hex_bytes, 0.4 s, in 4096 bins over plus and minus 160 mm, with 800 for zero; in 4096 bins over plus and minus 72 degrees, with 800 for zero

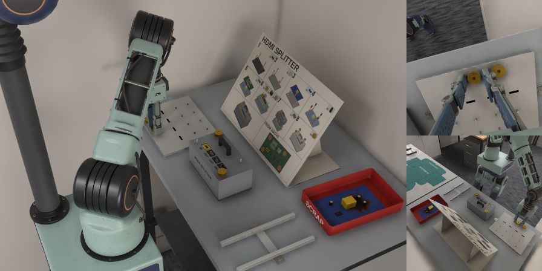R -161 1087 1354, 0 100 1, -45 -1 89, 34. Base. Camera 1970, 0 64 77, 100 0 0

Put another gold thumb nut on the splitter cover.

8098078067FB80D800DC2800800800
